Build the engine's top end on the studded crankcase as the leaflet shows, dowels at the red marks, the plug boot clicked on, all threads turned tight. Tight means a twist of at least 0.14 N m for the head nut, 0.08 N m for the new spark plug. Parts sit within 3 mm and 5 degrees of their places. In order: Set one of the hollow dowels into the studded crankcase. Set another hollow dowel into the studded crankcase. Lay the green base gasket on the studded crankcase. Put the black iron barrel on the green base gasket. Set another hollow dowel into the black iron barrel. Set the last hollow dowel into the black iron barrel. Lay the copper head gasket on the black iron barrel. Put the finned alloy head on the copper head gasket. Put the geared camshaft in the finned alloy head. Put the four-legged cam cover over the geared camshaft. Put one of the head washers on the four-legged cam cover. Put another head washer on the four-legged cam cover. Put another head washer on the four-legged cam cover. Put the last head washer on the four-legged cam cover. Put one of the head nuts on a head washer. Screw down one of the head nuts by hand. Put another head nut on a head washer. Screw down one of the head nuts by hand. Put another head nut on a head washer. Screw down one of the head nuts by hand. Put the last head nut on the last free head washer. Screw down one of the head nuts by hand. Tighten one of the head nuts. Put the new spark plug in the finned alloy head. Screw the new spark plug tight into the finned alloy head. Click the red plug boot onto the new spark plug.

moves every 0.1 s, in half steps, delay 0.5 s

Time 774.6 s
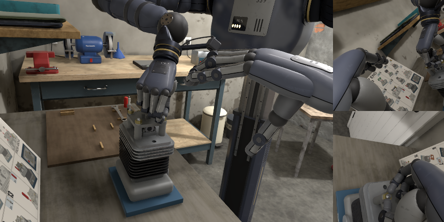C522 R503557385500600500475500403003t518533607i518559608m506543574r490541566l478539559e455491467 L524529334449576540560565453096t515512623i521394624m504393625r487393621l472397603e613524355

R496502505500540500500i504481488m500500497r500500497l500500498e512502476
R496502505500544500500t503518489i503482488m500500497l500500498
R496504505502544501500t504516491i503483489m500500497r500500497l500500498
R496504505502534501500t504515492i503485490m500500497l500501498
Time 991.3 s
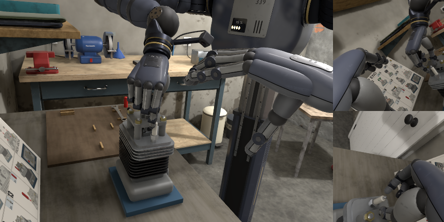C522 R499552376499600494481494402012t511526625i515564626m506543574r490540566l478539559e455487466 L523529334449576540560565453096t515512623i521394624m504393625r487393621l472397603e613525355

R502506501500520500500
R502506501502520501500t505501500e513502479
R502506501502522501500t505502500
R503506499500522500500
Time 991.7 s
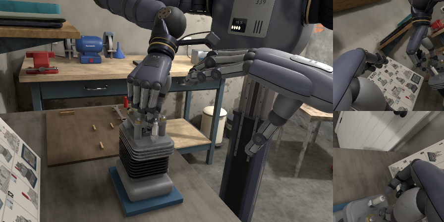C522 R498552377498600494466494406013t511526625i515564626m506543574r490540566l478539559e456489464 L523529334449576540560565453096t515512623i521394624m504393625r487393621l472397603e613525355

R502506501500522500500t503502500
R500506500500520500500
R500506500500520500500
R500506500500522500500t502501501
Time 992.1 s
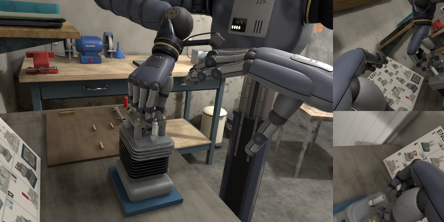C522 R498552377497600495453494412012t515527624i515564626m506543574r490540566l478539559e457490461 L524529334449576540560565453096t515512623i521394624m504393625r487393621l472397603e613525355

R501506498500522500500
R501506498499520502500e515502479
R500506500499520502500
R502506501500516500500t502500500
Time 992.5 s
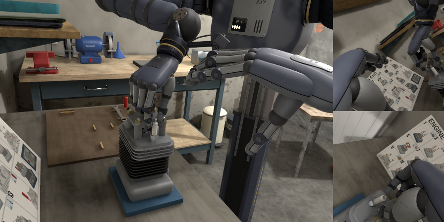C522 R498552377497600495441494420010t516529624i515564626m506543574r490540566l478539559e460491458 L524529334449576540560565453096t515512623i521394624m504393625r487393621l472397603e613525355

Rt499500500
R500500500
R500500500500502500500t498500500
hold
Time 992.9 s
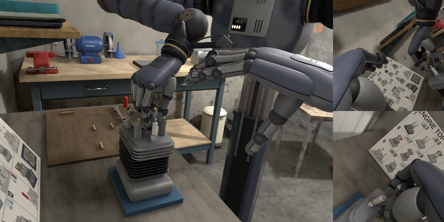C522 R498552377495600496430494429009t516530625i515564626m506543574r490540566l478539559e462491454 L524529334449576540560565453096t515512623i521394624m504393625r487393621l472397603e613525355

hold
R503498499
R503498499t499506500i500495500
R503498499t500507500i501494500
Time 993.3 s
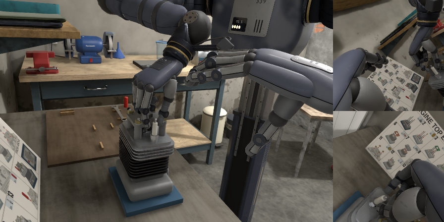C522 R498553377496600496426494433009t516530625i515564626m506543574r490540566l478539559e463492453 L524529333449576540560565453096t515512623i521394624m504393625r487393621l472397603e613525355

Ri501494500
Rt501505498i501496498
Rt501513495i501489496m500500498r500500498l501500498
Rt500503499i500498500m499500500r500501500l501500500
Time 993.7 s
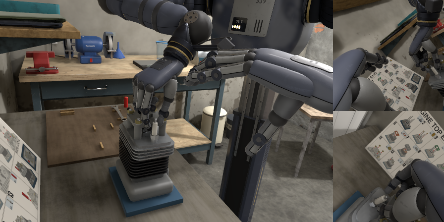C522 R499553377496600496426494433009t515530625i515564626m506543574r490540566l478539559e463492452 L524529333449576540560565453096t515512623i521394624m504393625r487393621l472397603e613525355

R500498500500502500500t501508498i501495499
R500498500500514500500t502520493i503484494m500500498r500500498l500500499
R500500500500526500500t504529487i505475487m501500497r500500497l500500497
R500500500500530500500t503525490i503479490m501500497
R500500500499530502500t503522491i503481491m500500497r500500497l501500498
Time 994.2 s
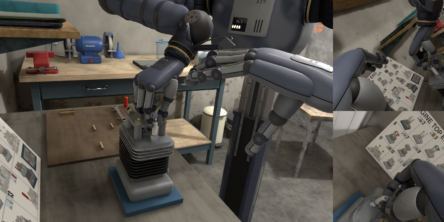C522 R499553377496600496426494434000t515536624i516557625m506544574r490540566l479539559e464492452 L524529334449576540560565453096t515512623i521394624m504393625r487393621l472397603e613525355

R500498500500518500500t504521492i502483493m500500497r500500497l501501498e514496483
R501498498500506500500t504520493i499484493m500500497l501501498
Rt504519493m500500497r500500497l500500498
Rt506518494i502485494m500500497l500500498
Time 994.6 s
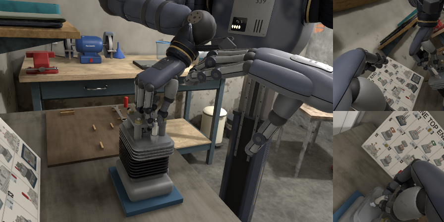C522 R499553377495600497419494441000t514537624i517556625m506544572r490541564l479539558e465493450 L524529334449576540560565453096t515512623i521394624m504393625r487393621l472397603e613525355

R499500502500502500500t506516494i502488495m500500497r500501497l500500498
R497500501500518500500t506515495m500500497l500501498
R499500502500532500500i501489496m500501498
R500500500500536500500m500501498r499501499
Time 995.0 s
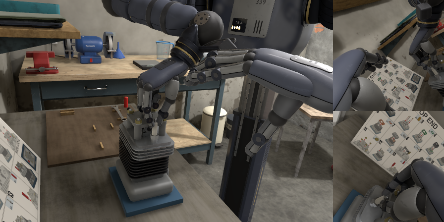C522 R499553376495600497412494453000t513537624i517556625m506544568r490541561l479540555e468493447 L524529334449576540560565453096t515512623i521394624m504393625r487393621l472397603e613525355

R501500498500532500500t505512496i500492497r499501499l500501499
R500500500500520500500t506508498i501496499
Rt507509497i501495498
Rt506508498i500496499m500500501r500501500l500500501
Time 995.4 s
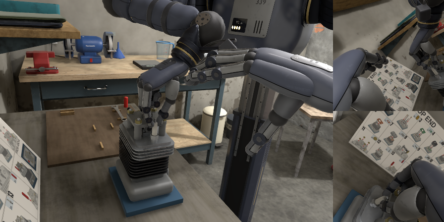C522 R499553377495600497409494458000t513537624i517556625m507544565r490541558l479540552e469494446 L524529334449576540560565453096t515512623i521394624m504393625r487393621l472397603e613525355

Rt506508498i500495498m500500502r500500501
Rt505507498m500500501
Rt501502499i500498499m500500499r500499500l500500499
Rt500499500i501501500r500500499
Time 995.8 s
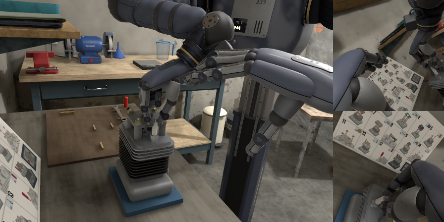C522 R499553376494600499403494478000t512537624i516556625m507545563r490542557l478541551e473497442 L524529333449576540560565453096t515512623i521394624m504393625r487393621l472397603e613525355

Rt500498500i500502500
Rt501497500i500504500
Rt501496500i499504500
Rt501495500i499504500m500501503r500499504l501499504
Rt501497500i499503500m500499504l501499503
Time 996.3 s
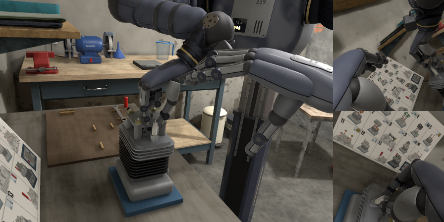C522 R499553377494600499402494479000t513536624i516557625m507545563r490542557l478542551e473497442 L524529334449576540560565453096t515512623i521394624m504393625r487393621l472397603e613525355

Rm500499508r500499507l501498506
Rt502500500m500500505l500500503
Rt501500500m500500504r500499504l500500503
Rm499500502r500500502l500500502
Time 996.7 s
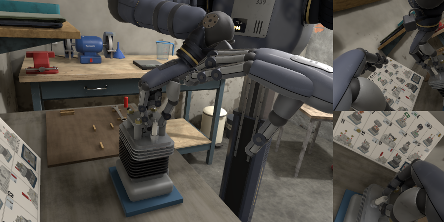C522 R499553377494600499402494479005t513533624i516560625m507545563r490542556l478542551e473497442 L524529334449576540560565453096t515512623i521394624m504393625r487393621l472397603e613525355

Rm499500502r500500502
R500498500500498500500i500501500m500500503l501499502
R500496500500486500500t501506499i501496499m500500502l501499501
R500494500500468500500t500501500i500499500m500500502
